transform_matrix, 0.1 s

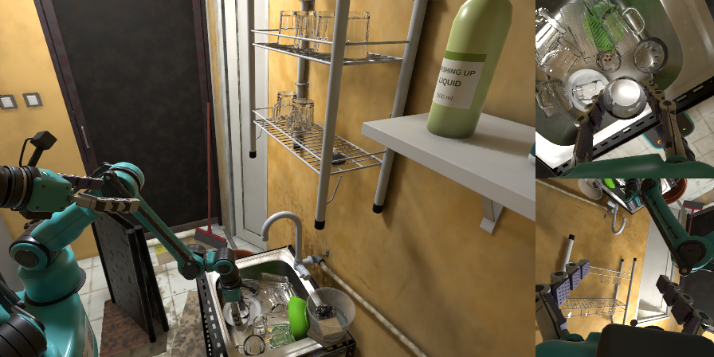R 308 -159 1467, 75 44 -50, -50 86 1, 116. L 583 -43 837, 15 -7 -99, -44 -90 0, 62. Camera 366 -763 1792, 36 80 -48, 92 -40 1
right matrix: -0.435 -0.504 0.746 0.308 -0.244 0.864 0.441 -0.159 -0.867 0.010 -0.498 1.467; gripper: 0.116
left matrix: 0.885 -0.440 0.151 0.583 -0.435 -0.898 -0.070 -0.043 0.166 -0.004 -0.986 0.837; gripper: 0.062

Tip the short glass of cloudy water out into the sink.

right matrix: -0.434 -0.504 0.747 0.308 -0.245 0.864 0.441 -0.159 -0.867 0.009 -0.498 1.467
left matrix: 0.884 -0.441 0.155 0.586 -0.435 -0.898 -0.071 -0.043 0.171 -0.004 -0.985 0.880; gripper: 0.052
